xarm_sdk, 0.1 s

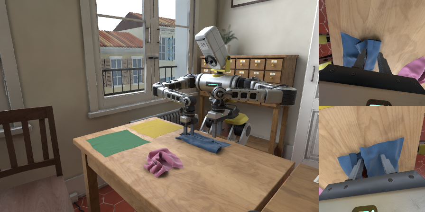R 370 7 753, 0 0 -100, -100 3 0, 50. L 420 218 832, 0 0 -100, 100 -3 0, 34. Base. Camera 1269 690 1210, -67 -70 -24, -72 69 -1
right.set_servo_cartesian([370.0, 7.2, 753.2, -179.8, 0.1, -91.4])
right.set_gripper_position(388)
left.set_servo_cartesian([420.1, 217.7, 832.4, 179.9, 0.1, 88.3])
left.set_gripper_position(263)
base.move(0.0, 0.0, 0.0)

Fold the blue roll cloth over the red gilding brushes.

right.set_servo_cartesian([365.0, 7.1, 751.2, -180.3, -0.3, -91.4])
right.set_gripper_position(442)
left.set_servo_cartesian([420.3, 217.7, 832.4, 180.0, 0.1, 88.3])
base.move(0.2, 0.0, 0.0)
